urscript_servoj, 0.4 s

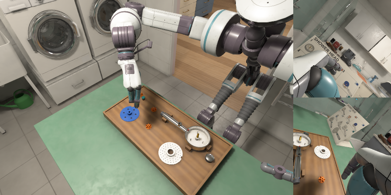R joints -36 116 87 113 103 -60 -2, 700 -213 165, 2 1 -100, 63 78 2, 29, tips 21 24 153, 22 92 155, 8 54 93. L joints 65 32 14 122 56 -70 76, 759 310 276, 49 -85 -19, -87 -49 -7, 119, tips 21 13 152, 30 -130 154, 6 -130 154. Torso joints 284. Camera 1011 208 701, -46 -52 -71, -72 70 -5
servoj([-0.6356, 2.0251, 1.5141, 1.9659, 1.7940, -1.0552, -0.0369]) # right
rq_move(192) # right
set_thumb([0.021, 0.024, 0.153]) # right
set_index([0.022, 0.092, 0.155]) # right
set_middle([0.008, 0.054, 0.093]) # right
servoj([1.1411, 0.5546, 0.2462, 2.1317, 0.9730, -1.2190, 1.3185]) # left
rq_move(0) # left
set_thumb([0.021, 0.013, 0.152]) # left
set_index([0.030, -0.130, 0.154]) # left
set_middle([0.006, -0.130, 0.154]) # left
set_torso([0.284])

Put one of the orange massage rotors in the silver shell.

servoj([-0.7128, 2.0977, 1.5402, 1.9432, 1.8149, -1.0319, -0.1149]) # right
set_thumb([0.022, 0.024, 0.153]) # right
servoj([1.1377, 0.5535, 0.2475, 2.1317, 0.9739, -1.2168, 1.3162]) # left
set_torso([0.285])
